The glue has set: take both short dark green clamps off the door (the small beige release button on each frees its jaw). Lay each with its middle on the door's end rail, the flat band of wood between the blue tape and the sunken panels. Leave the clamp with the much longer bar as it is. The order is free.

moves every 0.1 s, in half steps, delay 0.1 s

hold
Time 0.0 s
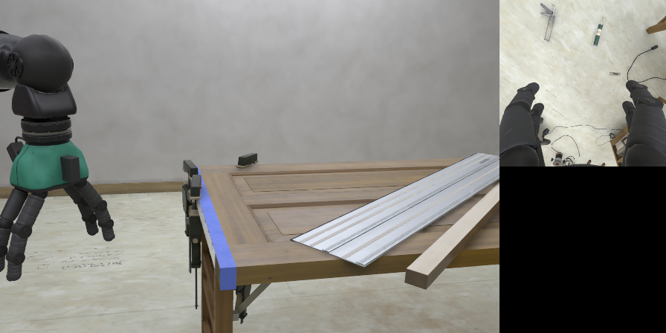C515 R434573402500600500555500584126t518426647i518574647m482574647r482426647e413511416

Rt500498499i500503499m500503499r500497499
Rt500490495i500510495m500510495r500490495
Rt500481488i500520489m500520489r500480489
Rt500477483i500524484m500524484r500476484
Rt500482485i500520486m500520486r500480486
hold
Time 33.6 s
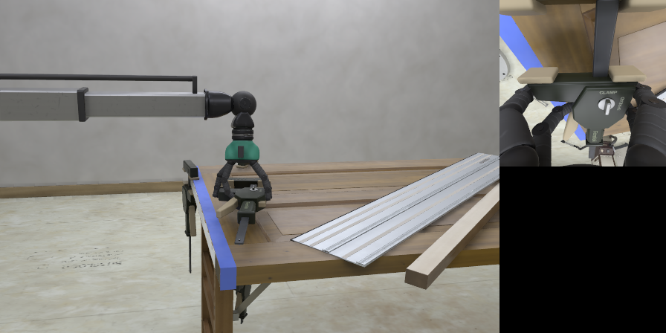C515 R496606558501598479600497492126t518424644i518574645m482571646r482479647e470545567

R498540501i496435502m496463505r499538482e499544503
R498522501i496435502m496463505r499538482e500528504
Ri496435502m496463505r499538482e500510500
R500496500i496435502m496463505r499538482
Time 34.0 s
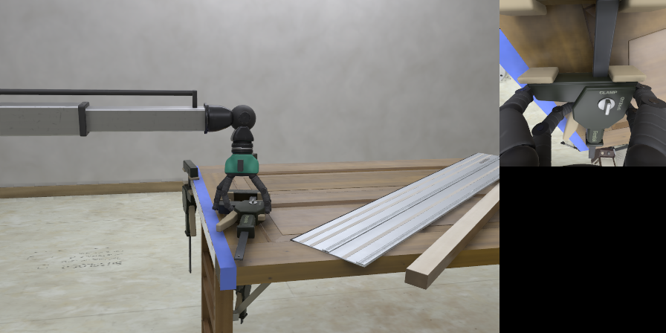C515 R496614558501598478600497492126t518424644i518574645m482571646r482479647e470554567

Ri496435502m496463505r499538482
Ri496435502m496463505r499538482
Rt501520506i497446505m497477505r499530488
Rt500491497i500503499m500513495r500488501
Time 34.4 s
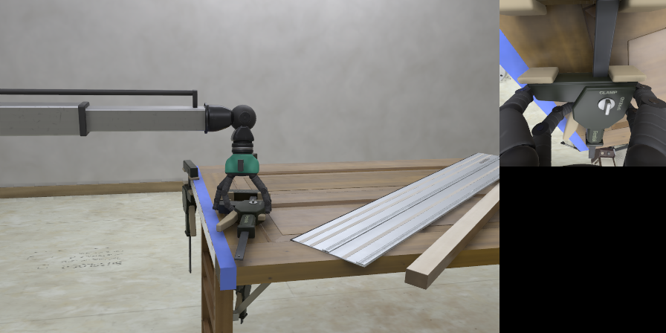C515 R496614558501598478600497492126t518424644i518574645m482571646r482479647e470553567

Rt500486493i500516492m500517492
Rt500480488r500489500
R500504500500500500500t500482488i500516491m500516491r500489499
Rt500490492i500507496m500509495
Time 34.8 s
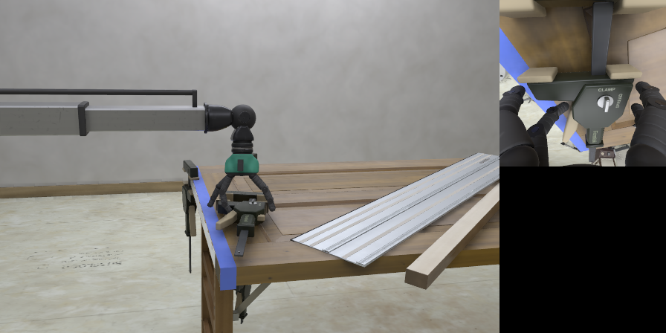C515 R496614558501598479600497492126t518406635i518587639m482586639r482467648e470553567

Rt500496497i500501500m500505498r500496499
Ri500498502m500502499
Rt500501501m500502499
Ri500498502m500503499
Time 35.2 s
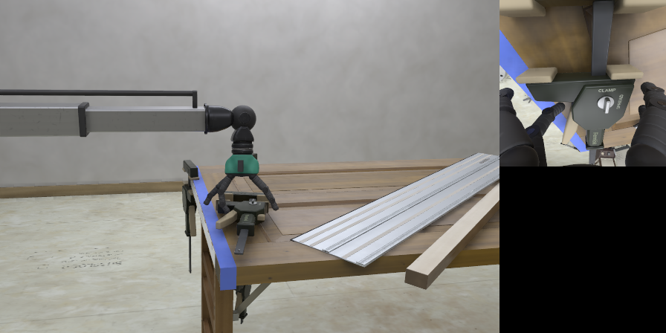C515 R496614558501598479600497492126t518400630i518590638m482594635r482462647e470554567

hold
Rt501501501
hold
Rm500500499
R500494500m500501499e498494501
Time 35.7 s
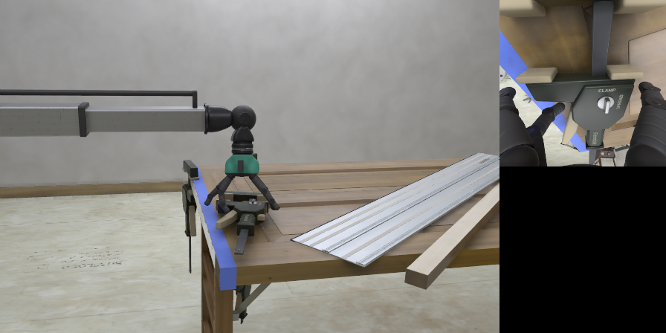C515 R496614558501598479600497492126t519401631i518589639m482597634r482462647e470554567

R500478500m500500499e498478501
R498462501e498464501
R498452501e499456503
R500450500e499456503
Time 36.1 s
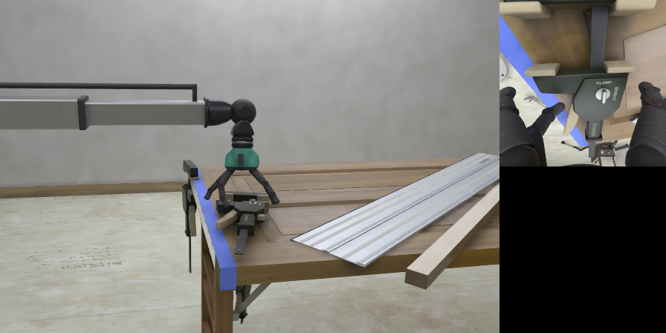C515 R495608558501598479600497492126t519401631i518588639m482596634r482462647e470550567

R500458500e499458498
R500472500e499472498
Rm500500501
hold
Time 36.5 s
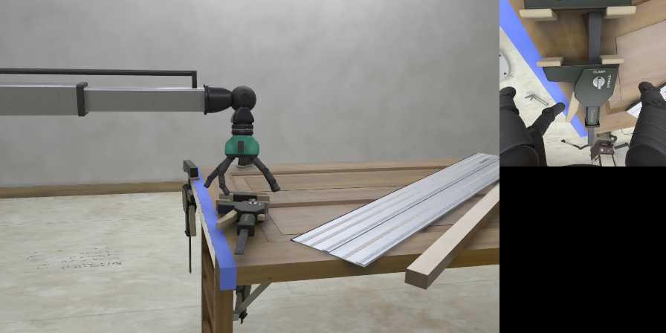C515 R495601558501598479600497492126t519401631i518588639m482597633r482462647e470541567

hold
hold
Rt500503502i500498501m500501499r500497500
Rt500508506i500494503m500503497r500488500
Rt500507505i500496502m500505496r500477500
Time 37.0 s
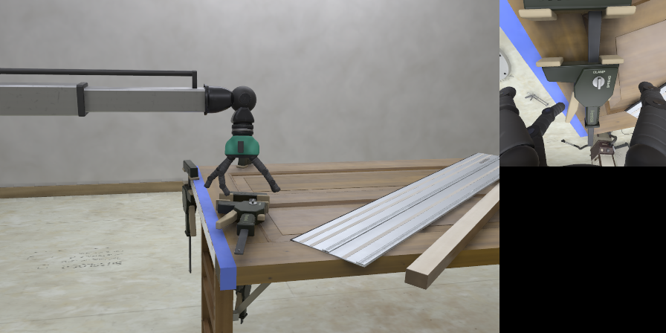C515 R496601558501598479600497492126t519402632i518588640m482597634r482462647e470541567

Rt500498496i500505495m500504495r500463497
Rt500490490i500516489m500503497r500458489
Rt500491491i500518487m500501498r500458481
Ri500512491m500505495
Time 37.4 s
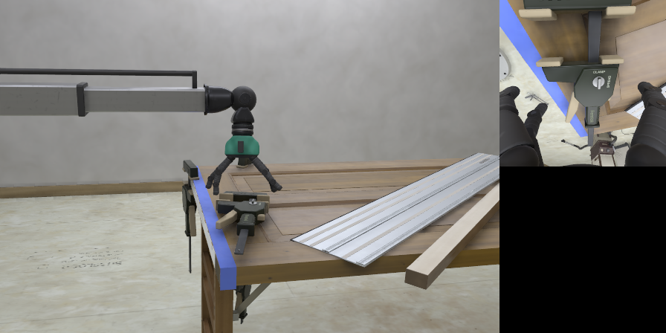C515 R495601558501598479600497492126t519403631i518590637m482600631r482425645e470541567

hold
hold
R499502515504498499500t500502501i500499501m500500499r500501500
R499504535509494495500t500503502i500496504m500497502r500505504
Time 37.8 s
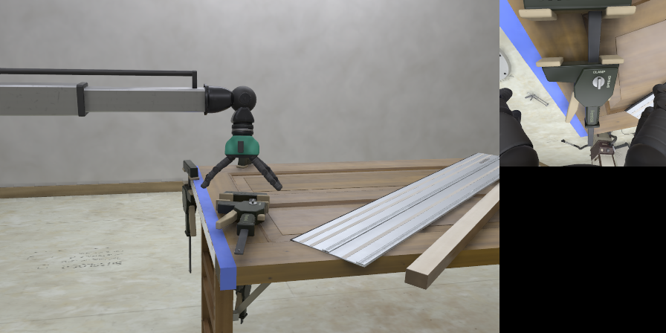C515 R495601558501598479600497492126t519399627i518601629m482601631r482398629e470541567

R497504559515488490500t500501501i500499501m500500499r500501501
R497504581520486486500m500502497
R494502601526484484500m500505495
R492498617531482481500m500505495
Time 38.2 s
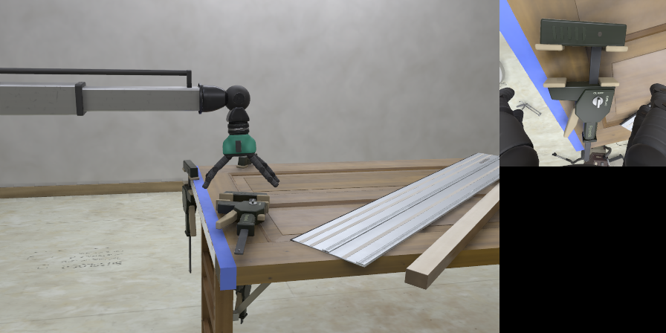C515 R495602571509599490600491499126t519401628i518599631m482595635r482401631e465541572

R489490620533482479500m500505495
R486484619532484477500m500504495
R482478619534484478500m500504495
R480472615534486478500m500504495
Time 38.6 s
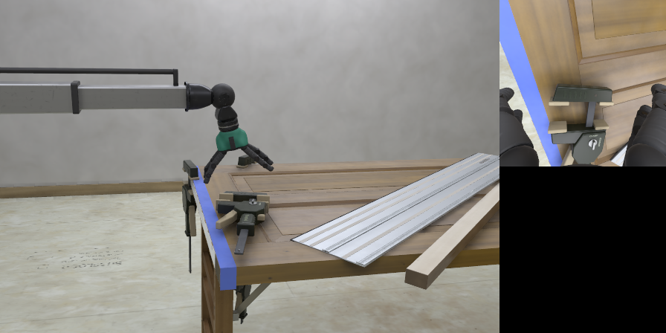C515 R492600598523596515597475508126t519401628i518600631m482596635r482400631e454541582

R478466614534488476500m500504495
R473460613534490476500m500504495
R469454608534492478500m500504495
R468448605534494478500m500504495
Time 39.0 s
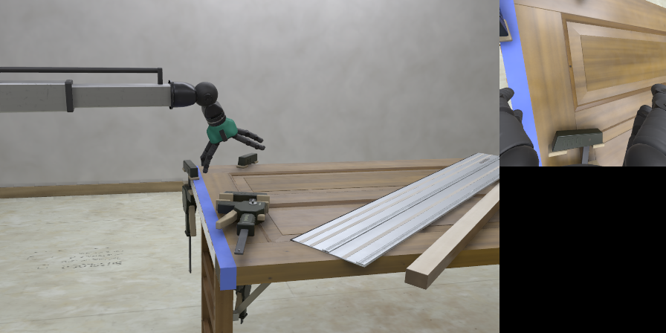C515 R487593624536584540590458508126t519401628i518600630m482596635r482400631e441541591

R466442601536496477500m500504495
R462436596536498477500m500504495
R457430589538502477500m500504495
R454424586539504479500m500504495
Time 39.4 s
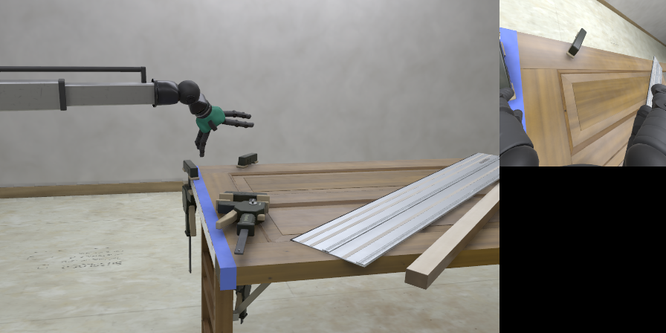C515 R479580646546564562582443498126t519401628i518600630m482596635r482400631e428541599

R452422576540508480500m500504495
R450420564540512480500m500504495
R447420551540514482500m500504495
R447422540539516485500m500504495
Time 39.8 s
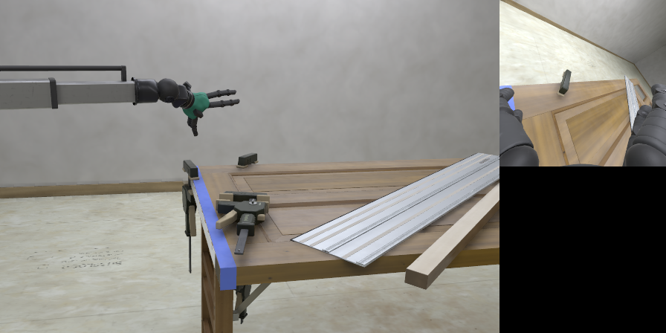C515 R469563664558536573572436474126t519401628i518600630m482596635r482400631e411541608

R446428527538522487500m500504495
R442434516538526492500m500504495
R441446502535528497500m500504495
R443460492532528500500m500504495
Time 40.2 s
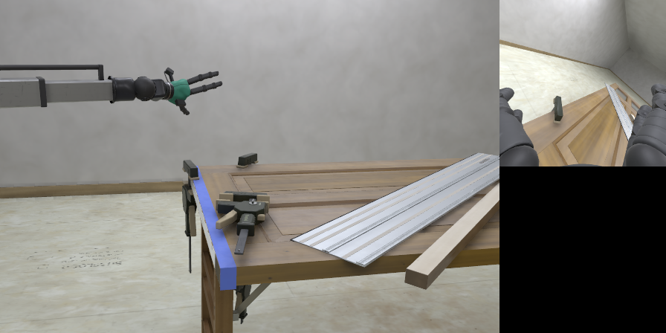C515 R457547670572510569560442446126t519401628i518600630m482596635r482400631e391541614

R454478488523524504500m500504495
R477492492512512504500m500504495
Rm500504495
Rm500504495
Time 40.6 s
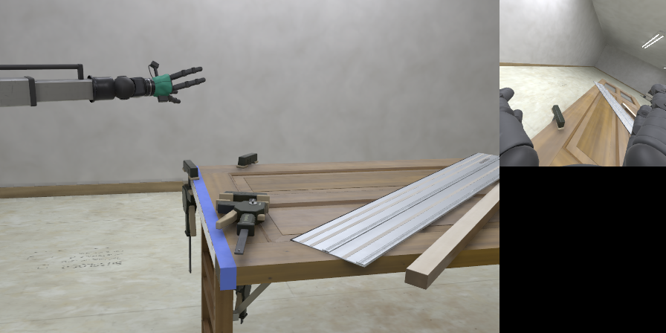C515 R448541667582501558551454428126t519401628i518600630m482596635r482400631e377541617

Rm500504495
Rm500504495
Rm500504495
Rm500504495
R497500499502502499500m500504495
R490496495505506502500m500504495
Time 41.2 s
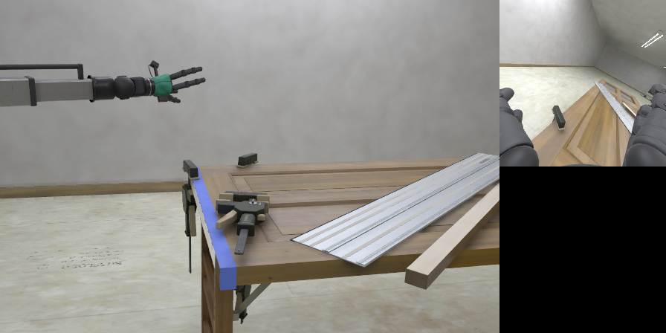C515 R448541667582501558552454428126t519401628i518600630m482596635r482400631e377541618

R477494490510510503500m500504495
R465496481514518508500m500504495
R455504477515522511500m500504495
R449516473515524516500m500504495
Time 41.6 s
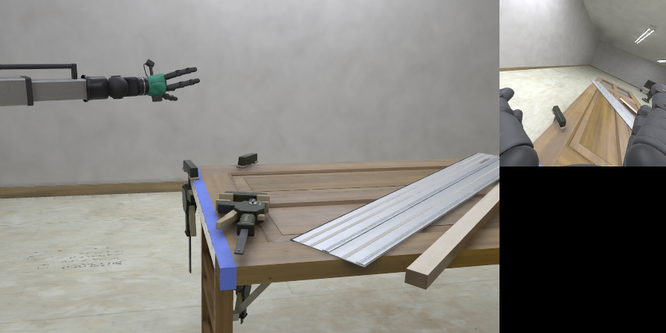C515 R444541664586499551546461420126t519401628i518600630m482596635r482400631e370541619

R446526472514524520500m500504495
R448532475511520522500m500504495
R458532480505516519500m500504495
R472524487503510514500m500504495
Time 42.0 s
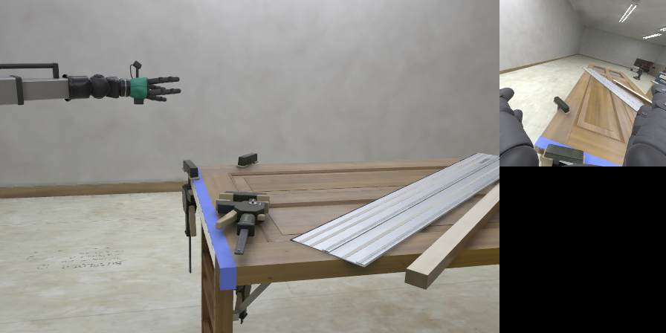C515 R432546658593507536537475410126t519401628i518600630m482596635r482400631e356541620

R488514496500504506500m500504495
Rm500504495
Rm500504495
R500500500m500504495
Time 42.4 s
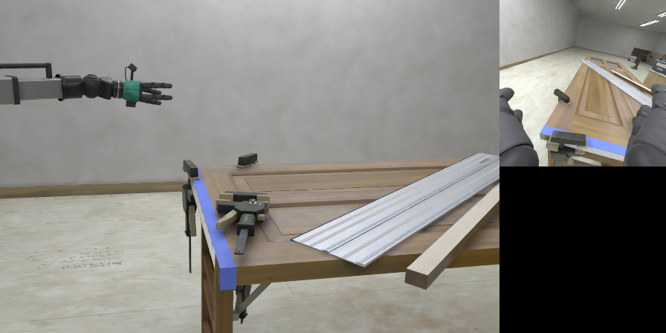C515 R429549656594513532534478408126t519401628i518600630m482596635r482400631e352541620

Rm500504495
R500502500m500504495
R500508500m500504495e500508500
R500514500m500504495e500516500
R500522500m500504495e500522500
R500528500m500504495e500526500
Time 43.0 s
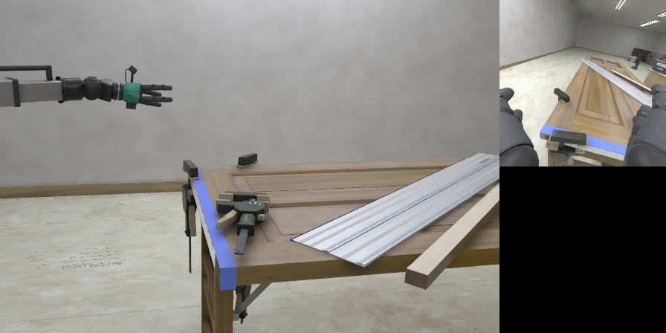C515 R429551656594513532534478408126t519401628i518600630m482596635r482400631e352543620

R500534500m500504495e500534500
R500540500m500504495e500538500
R500546500m500504495e501542502
R500552500m500504495e501544502
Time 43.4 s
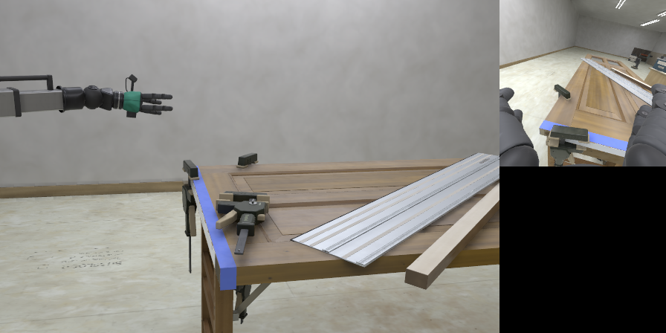C515 R429559656594513532534478408126t519401628i518600630m482596635r482400631e352550620

R500556500m500504495e501544502
R500556500m500504495e501544502
R500550500m500504495e501544502
R500548500m500504495e500544500
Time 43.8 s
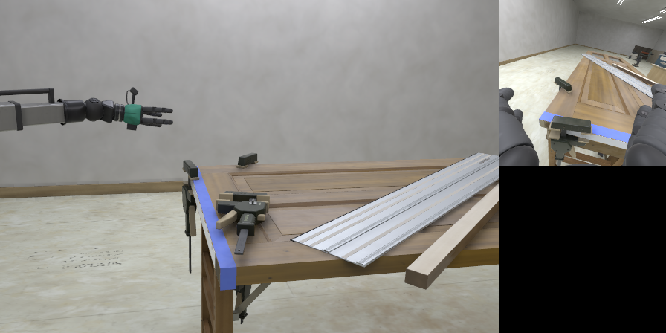C515 R429570656594515532534478409126t519401628i518600630m482596635r482400631e352560620

R500550500m500504495e501544502
R500550500m500504495e501544502
R500548500m500504495e501544502
R500548500m500504495e500544500
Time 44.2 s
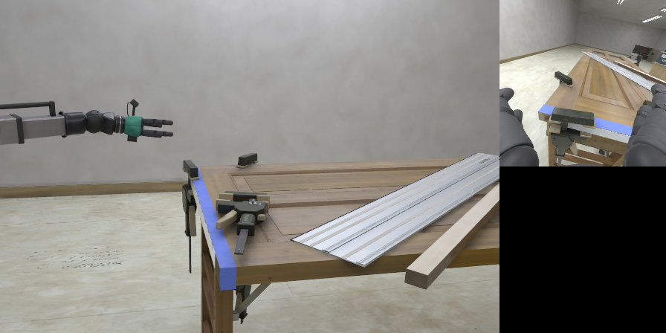C515 R429580656594515532534478409126t519401628i518600630m482596635r482400631e352570620

R500550500m500504495e501544502
R500550500m500504495e501544502
R500550500m500504495e501544502
R500550500m500504495e501544502
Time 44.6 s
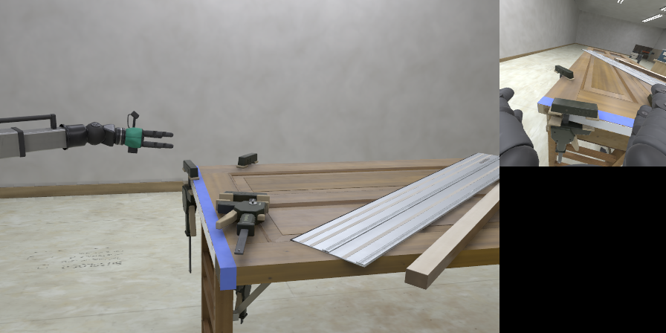C515 R429590656594515532534478409126t519401628i518600630m482596635r482400631e352580620

R500550500m500504495e501544502
R500548500m500504495e500544500
R500548500m500504495e501544502
R500550500m500504495e501544502
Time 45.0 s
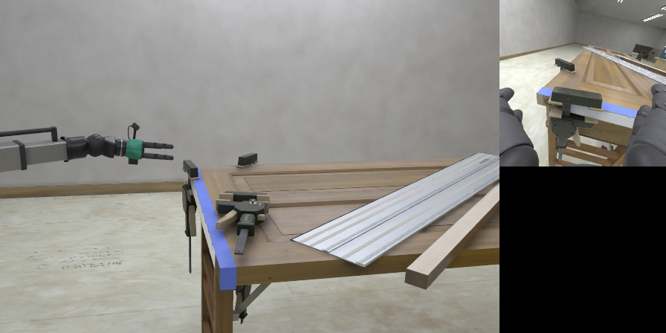C515 R429600656594515532534478409126t519401628i518600630m482596635r482400631e352590620

R500550500m500504495e501544502
R500550500m500504495e501544502
R500550500m500504495e501544502
R500550500m500504495e501544502
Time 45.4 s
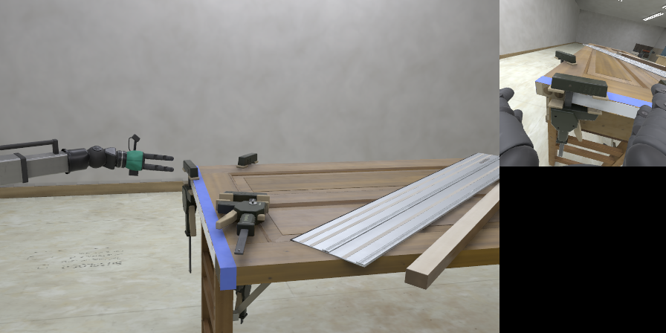C515 R429610656594515532534478409126t519401628i518600630m482596635r482400631e352600620

R500548500m500504495e501544502
R500546500m500504495e500544500
R500548500m500504495e501544502
R500552500m500504495e501544502
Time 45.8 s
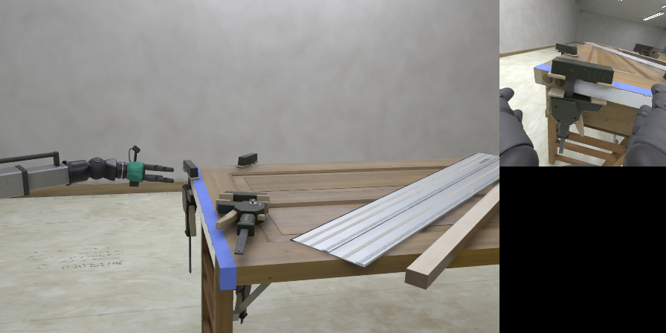C515 R429620656594514532534478409126t519401628i518600630m482596635r482400631e352610620

R500550500m500504495e501544502
R500548500m500504495e501544502
R500548500m500504495e501544502
R500548500m500504495e501544502
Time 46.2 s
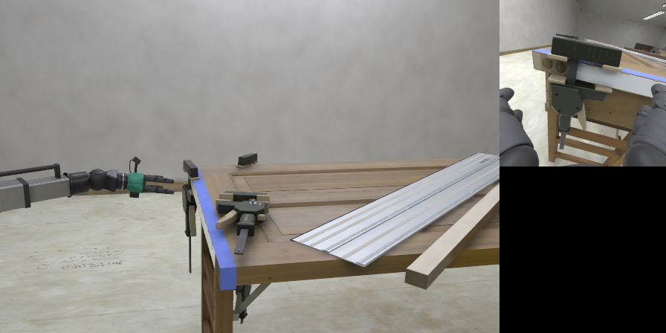C515 R429630656594515532534478409126t519401628i518600630m482596635r482400631e352620620

R500548500m500504495e501544502
R500548500m500504495e501544502
R500546500m500504495e500544500
R500540500m500504495e500544500
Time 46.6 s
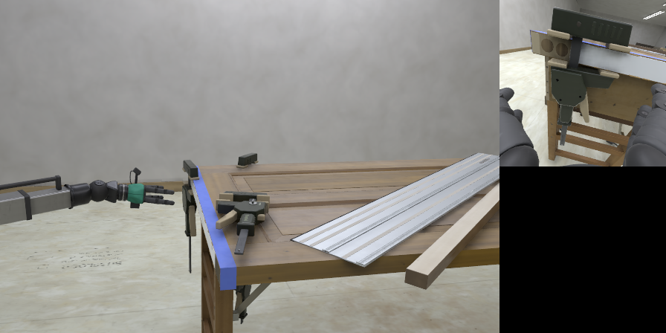C515 R429640656594514532534478409126t519401628i518600630m482596635r482400631e352630620

R500534500m500504495e500538500
R500526500m500504495e500526500
R500516500m500504495e501516502
R500508500m500504495e501508502
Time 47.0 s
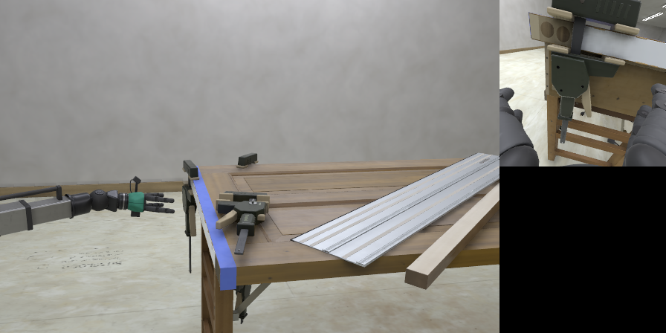C515 R429647656594513532534478408126t519401628i518600630m482596635r482400631e352638620

R500504500m500504495
Rm500504495
Rm500504495
Rm500504495
Rm500504495
Rt500504505i500496503m500502498r500503503
Rt500512511i500496504m500495504
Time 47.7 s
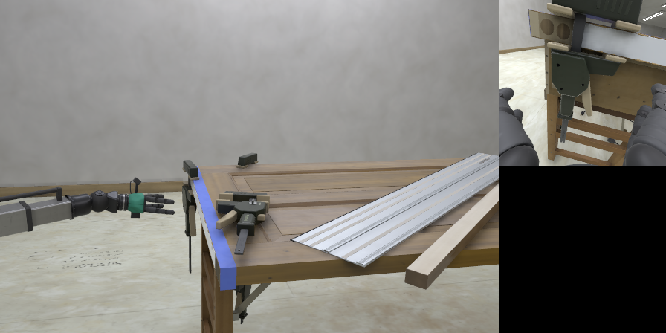C515 R429647656594513532534478408126t519401628i518600630m482596635r482400631e352639620

Rt500511510i500497503m500497502r500503503
Rt500507506m500490507
Rm500488507
Rm500492505
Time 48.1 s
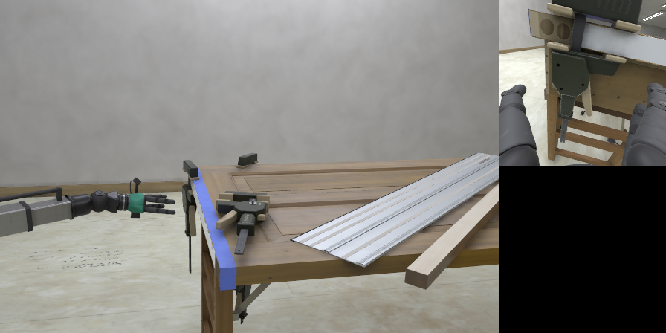C515 R429647656594513532534478408126t519412639i518597634m482589640r482403633e352639620

hold
hold
Rm500499500
Rm500499500
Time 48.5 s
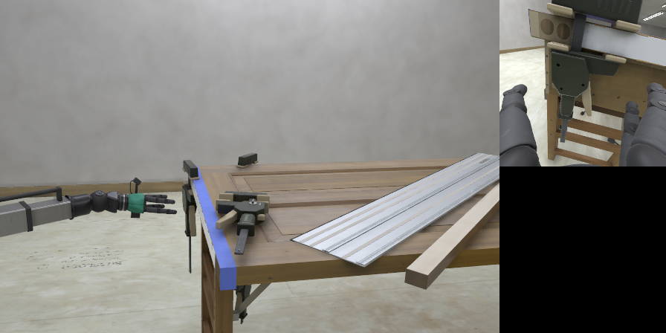C515 R429647656594513532534478408126t519412639i518597634m482580646r482403634e352639620

Rm500497501
Rm500494502
Rm500492503
R503500501m500492502
